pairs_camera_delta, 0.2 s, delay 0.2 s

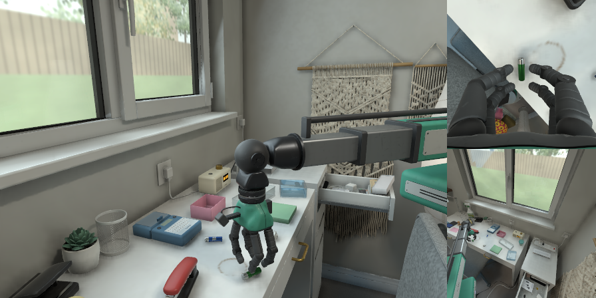R 67 255 690, 3 97 22, -53 -17 83, 25, tips 18 -21 147, 18 21 146, -18 21 146, -18 -20 146. Camera 446, -3 -97 -22

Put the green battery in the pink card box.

position x=+0 y=+5 z=+1 grip=+1 thumb thumb_x=+0 thumb_y=-1 thumb_z=+0 index index_x=+0 index_y=+0 index_z=+0 middle middle_x=+0 middle_y=+0 middle_z=+0 ring ring_x=+0 ring_y=+0 ring_z=+0
